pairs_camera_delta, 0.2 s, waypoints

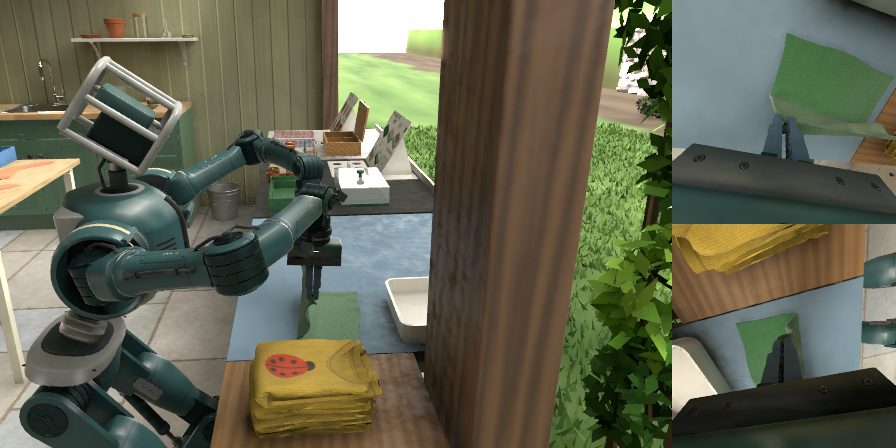R -50 148 1183, -5 94 33, -100 -2 -8, 3. L -66 65 1404, 1 97 24, 6 24 -97, 7. Base. Camera 1454, -1 -94 -33

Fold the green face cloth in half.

R: position x=+5 y=+3 z=-1 rotation rx=+0.0 ry=+0.1 rz=-0.1 grip=-3 | L: position x=+8 y=+2 z=+2 rotation rx=+0.2 ry=+0.0 rz=+0.1 grip=-2 | base forward=+0 left=+0 turn_left=+0.0
